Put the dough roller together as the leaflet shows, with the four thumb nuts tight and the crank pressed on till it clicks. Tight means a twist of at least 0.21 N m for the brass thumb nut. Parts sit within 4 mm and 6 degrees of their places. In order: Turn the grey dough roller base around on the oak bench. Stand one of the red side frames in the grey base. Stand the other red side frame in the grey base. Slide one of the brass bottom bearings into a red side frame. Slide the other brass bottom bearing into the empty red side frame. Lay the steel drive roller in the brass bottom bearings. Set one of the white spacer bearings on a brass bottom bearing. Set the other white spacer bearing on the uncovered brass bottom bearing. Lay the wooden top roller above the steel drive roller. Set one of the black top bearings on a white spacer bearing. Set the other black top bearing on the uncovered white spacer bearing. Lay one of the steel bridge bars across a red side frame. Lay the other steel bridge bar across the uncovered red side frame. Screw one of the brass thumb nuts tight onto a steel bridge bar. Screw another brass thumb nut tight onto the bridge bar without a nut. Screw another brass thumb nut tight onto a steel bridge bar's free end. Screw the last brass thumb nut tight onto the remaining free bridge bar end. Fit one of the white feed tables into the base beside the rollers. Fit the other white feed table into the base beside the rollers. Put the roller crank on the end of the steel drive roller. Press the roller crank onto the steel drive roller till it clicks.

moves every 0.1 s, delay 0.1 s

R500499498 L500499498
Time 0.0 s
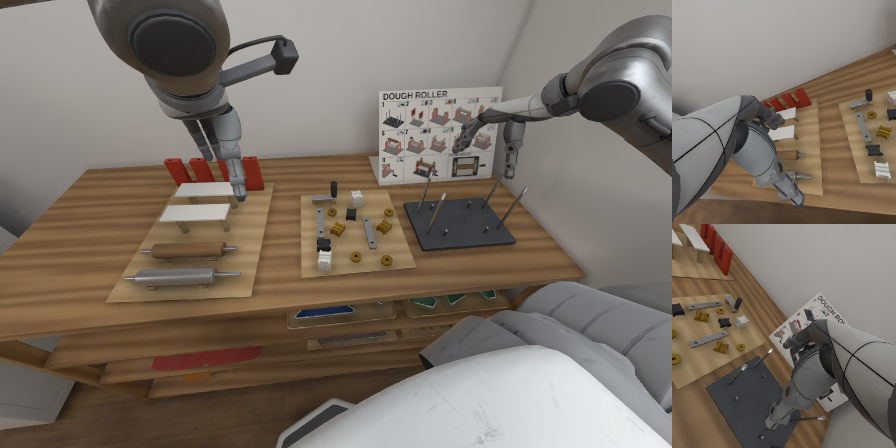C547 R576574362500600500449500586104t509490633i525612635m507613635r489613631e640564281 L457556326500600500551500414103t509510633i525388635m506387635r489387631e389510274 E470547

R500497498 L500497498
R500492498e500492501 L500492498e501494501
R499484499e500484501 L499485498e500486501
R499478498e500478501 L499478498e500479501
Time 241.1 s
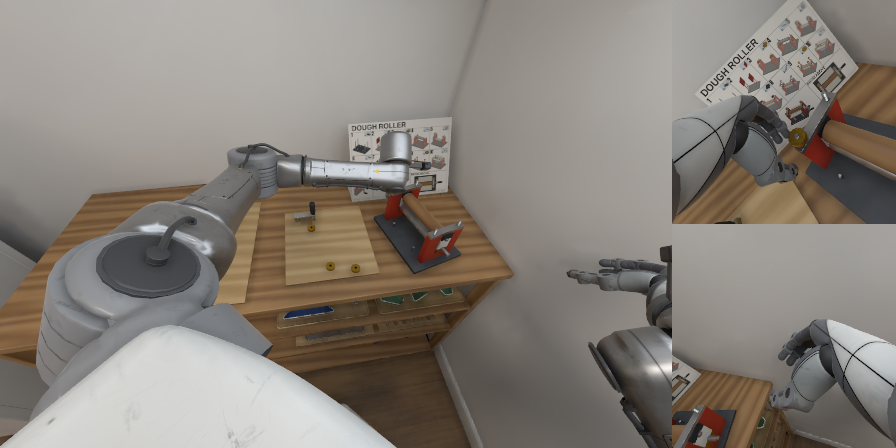C547 R614596307488571570599501516050t513518634i525584635m506584636r489584632e618621206 L543632407500600501489501401042t514478634i525418636m507421635r489456571e454581358 E536547

L542499505
L518499519
L481499521e491494503
L457498511
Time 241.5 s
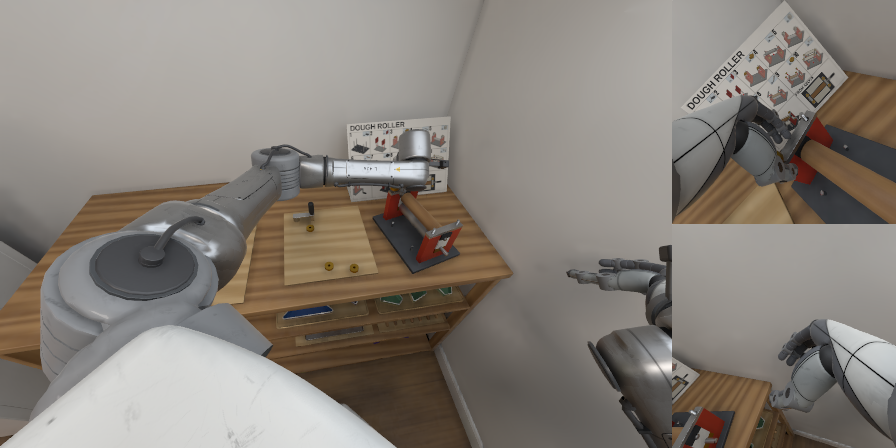C547 R613597307488570570599501516050t513518634i525584635m506584636r489584632e616621206 L551632412499600500488500401040t514478634i525422635m507421635r489456571e462581358 E536547

L460498491
L483499476i500499500
L520500475
L544500487
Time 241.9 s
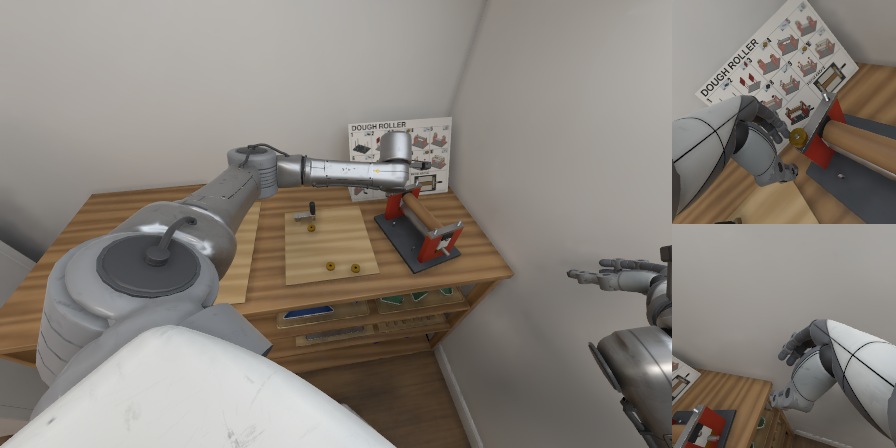C547 R614596306488571570599501516050t513518634i525584635m506584636r489584632e618621206 L542631408500600501488501401041t514478634i525421636m507421635r489456571e452581358 E536547

L542499505
L518499519i500504499e525494501
L481498521e491494503
L457498513i501500500e466496503
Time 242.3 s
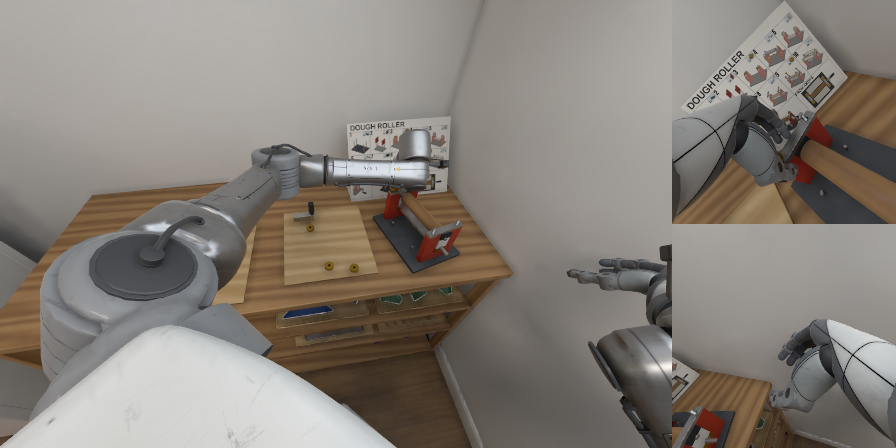C547 R613597307488570570599501516050t513518634i525584635m506584636r489584632e616620206 L551631412499600500488500401040t514478634i525422635m507421635r489456571e462580358 E536547

L462499505i501500500
L482499502t501496500
Lt500499500i500499500
hold
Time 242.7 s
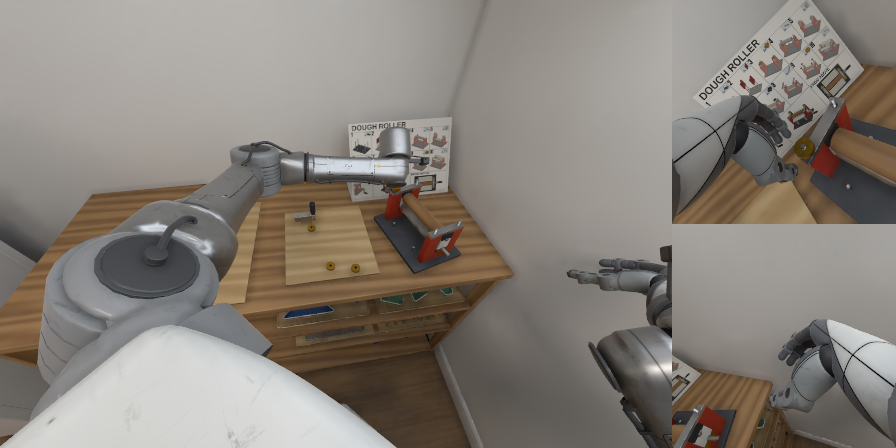C547 R614596306488571570599501516050t513518634i525584635m506584636r489584632e618621206 L541631414500600500488500401040t514478634i526422635m507421635r489456571e454580358 E536547

hold
hold
hold
hold
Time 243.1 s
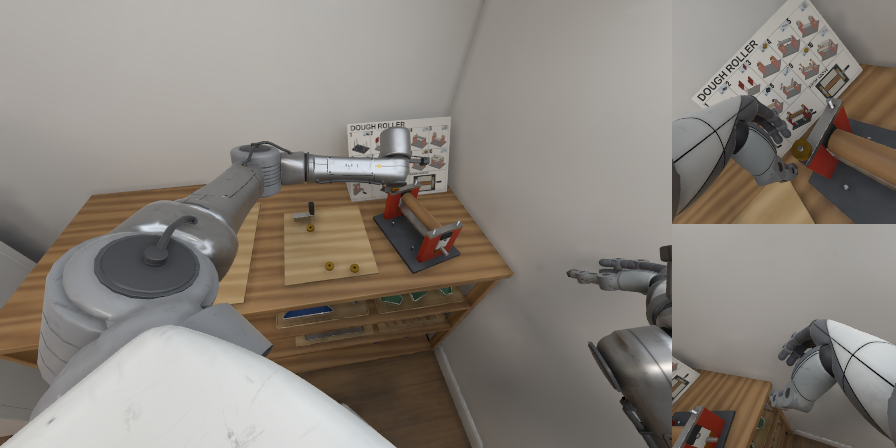C547 R613597306488570570599501516050t513518634i525584635m506584636r489584632e617621206 L541631414500600500488500401040t514478634i526421635m507421635r489456571e452580358 E536547

L499499499
hold
hold
hold
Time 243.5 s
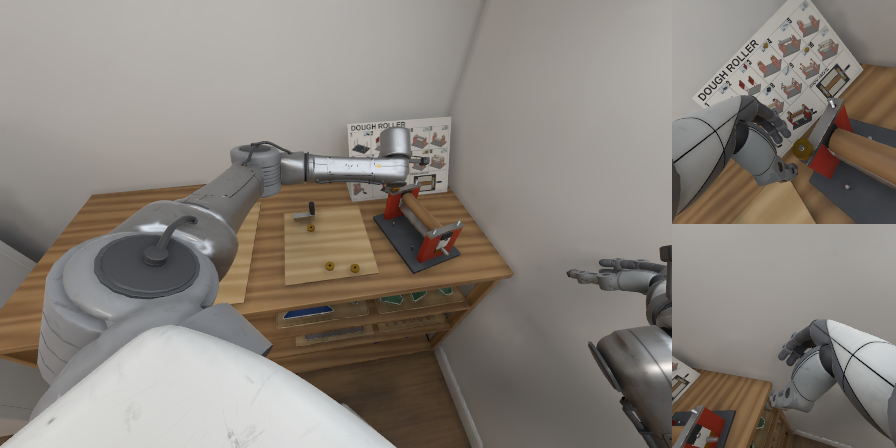C547 R614597307488570570599501516050t513518634i525584635m506584636r489584632e617621206 L541631414500600500488500401040t514478634i526421635m507421635r489456571e453580358 E536547

L497499484
L500499472
L520499474
L540498487
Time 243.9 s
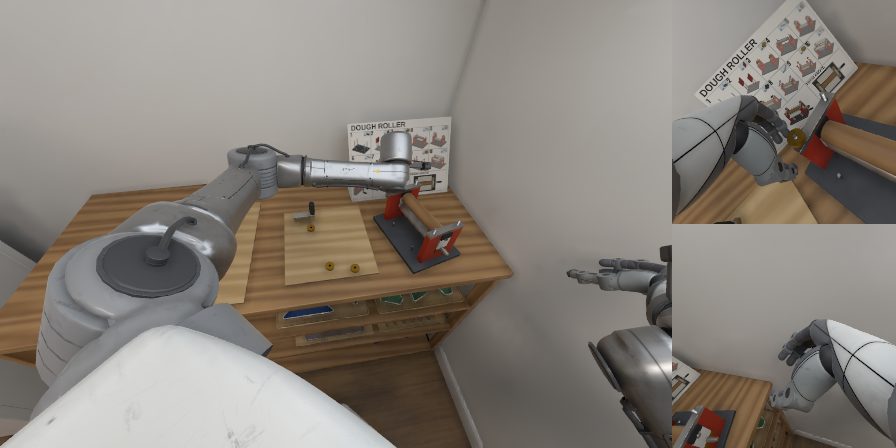C547 R614596306488570570599501516050t513518634i525584635m506584636r489584632e617621206 L541631408500600501488501401041t514478634i526420635m507421635r489456571e451581358 E536547

L539499505e543496500
L519499520i500505500e526494501
L482498522i500501500e490496502
L457498511e465499502
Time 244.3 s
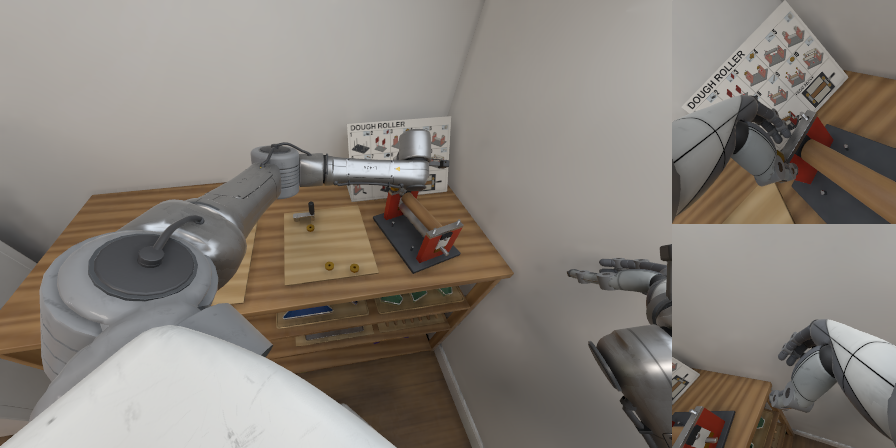C547 R613597307488570570599501516050t513518634i525584635m506584636r489584632e616621206 L551631412499600500488500401040t514478634i526421635m507421635r489456571e462580358 E536547

L459499491e464500501
L482499477
L519499476
L543499487
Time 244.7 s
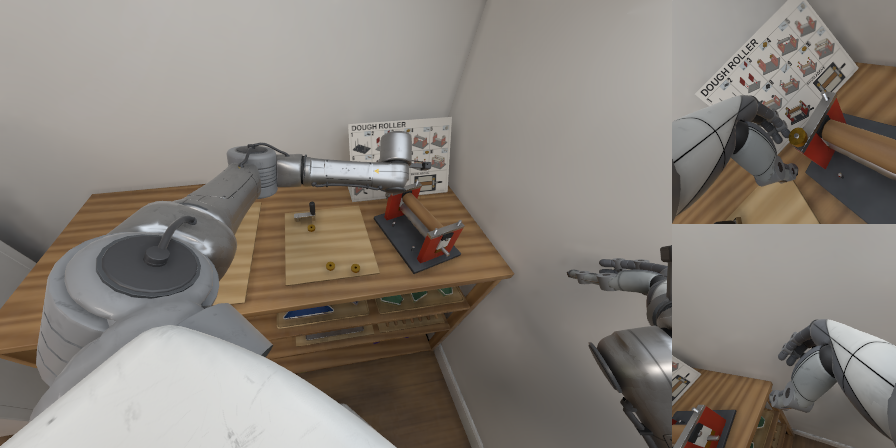C547 R614596306488571570599501516050t513518634i525584635m506584636r489584632e619621206 L542631408500600501488501401041t514478634i526421635m507421635r489456571e452580358 E536547

L542499505
L519499519i500505500
L481498521i500501500
L456498511e466495504
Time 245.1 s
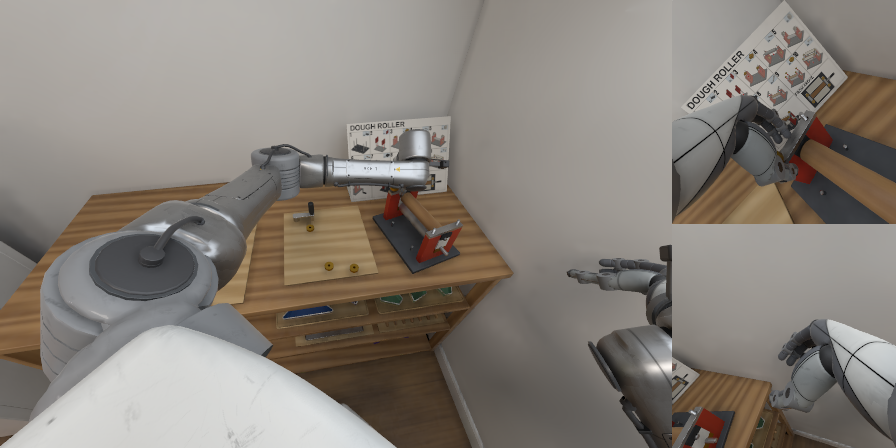C547 R613597307488570570599501516050t513518634i525584635m506584636r489584632e616621206 L551631412499600500488500401040t514478634i526422635m507421635r489456571e462581357 E536547

L460499492
L483499477
L520499476
L543499487
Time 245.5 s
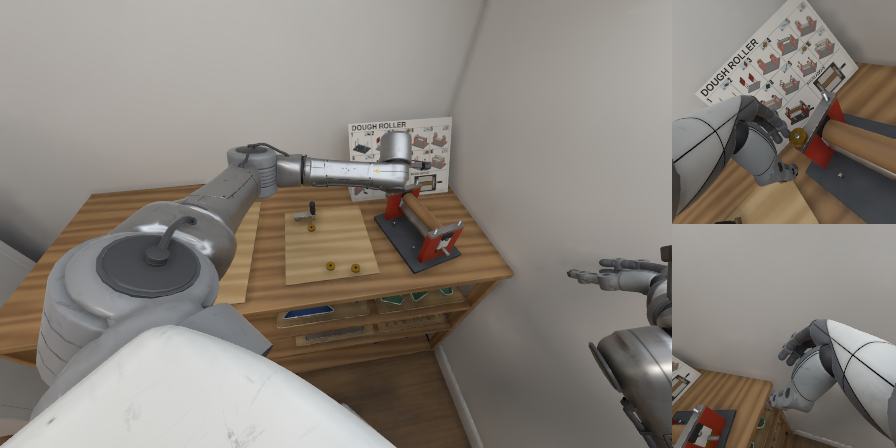C547 R614596307488571570599501516050t513518634i525584635m506584636r489584632e619621206 L543631407500600501489501401042t514478634i525418635m507421635r489456571e454581358 E536547

L542499505
L519499519i500504500
L481498521e491493503
L457498511
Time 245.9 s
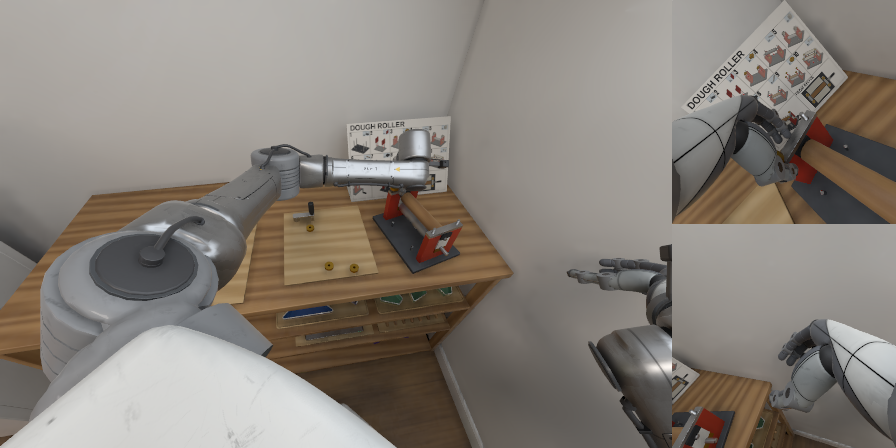C547 R613597307488570570599501516050t513518634i525584635m506584636r489584632e616621206 L551631412499600500488500401041t514478634i526421635m507421635r489456571e462581357 E536547

L460499491
L483499476
L520499476
L544499487
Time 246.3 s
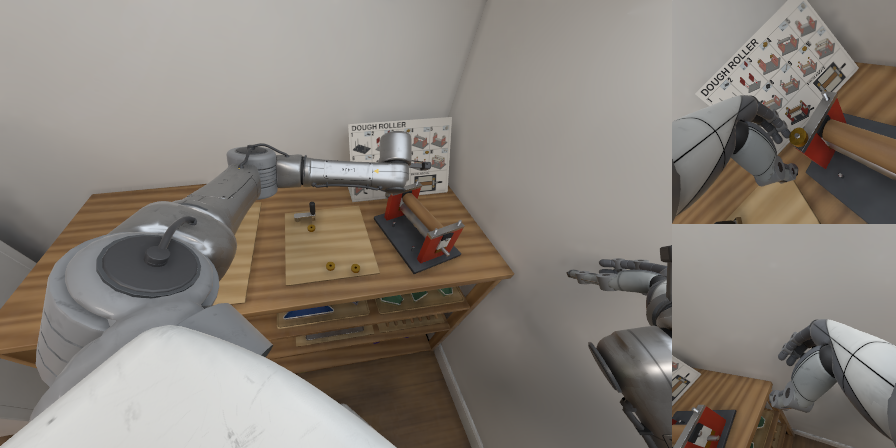C547 R614596306488571570599501516050t513518634i525584635m506584636r489584632e618621206 L541631408500600501488501401041t514478634i526421636m507421635r489456571e452581358 E536547

L542500505e544498499
L519499519
L481498521
L457498511
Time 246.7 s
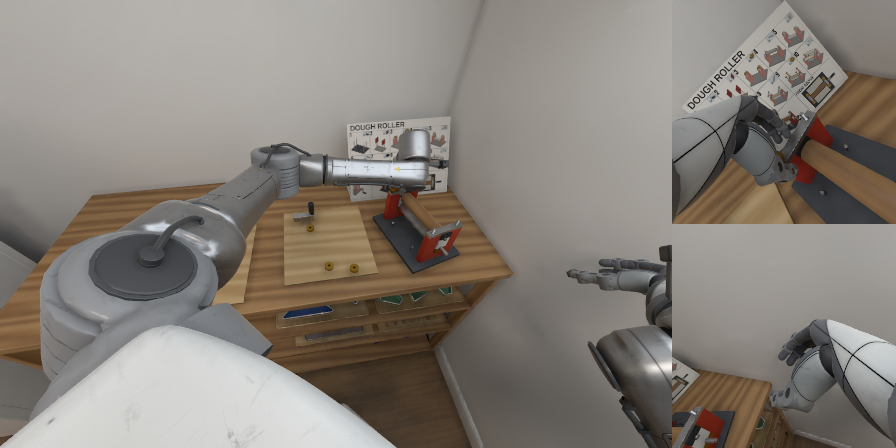C547 R613597306488570570599501516050t513518634i525584635m506584636r489584632e616621206 L549631413499600500488500401041t514478634i526421636m507421635r489456571e460580358 E536547

L460499491
L483499476
L520500475e517504499
L544500487e543502499
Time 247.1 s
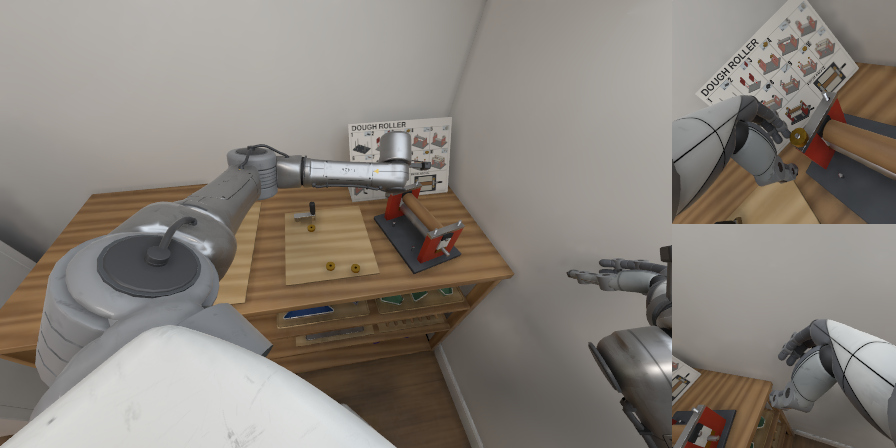C547 R614596306488571570599501516050t513518634i525584635m506584636r489584632e618621206 L541631408500600501488501401041t514478634i526421636m507421635r489456571e452581358 E536547

L542499505e545497500
L519499519
L481498521
L457498511
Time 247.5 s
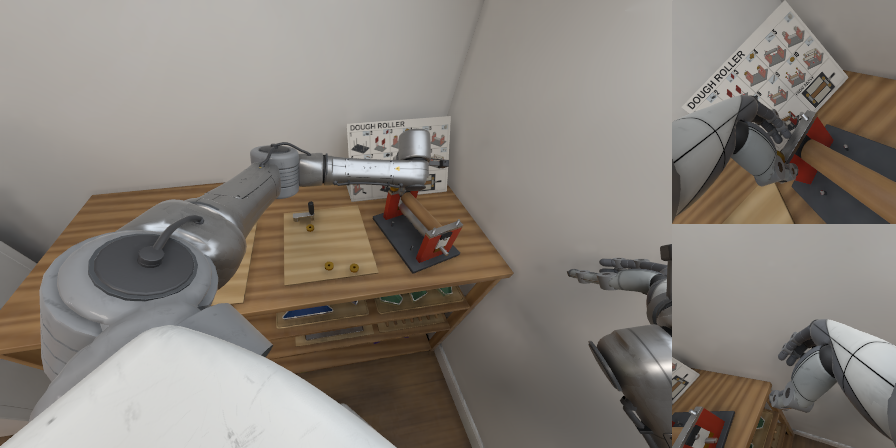C547 R613597307488570570599501516050t513518634i525584635m506584636r489584632e616621207 L551631412499600500488500401041t514478634i526422635m507421635r489456571e462580358 E536547

L461499491
L484499476
L520500475e517503499
L544499487
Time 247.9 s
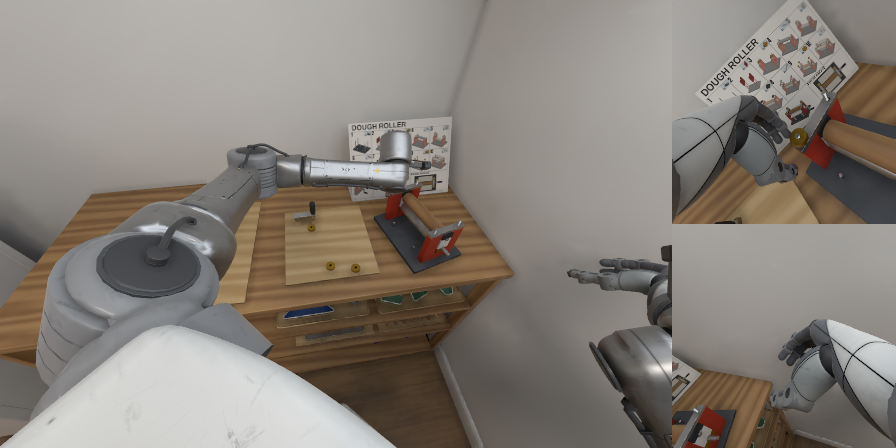C547 R614596307488571570599501516050t513518634i525584635m506584636r489584632e619621206 L543631407500600501489501401042t514478634i525418636m507421635r489456571e454581358 E536547

L542499505
L519499519
L481498520
L458498512i500499500
